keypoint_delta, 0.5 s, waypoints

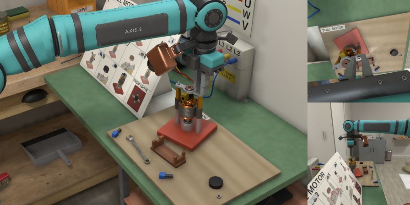R 127 671 1046, 0 100 0, 62 0 -78, 15. Camera 853, 0 56 83, 100 0 0

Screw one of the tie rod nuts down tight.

R500499500489501464512501537
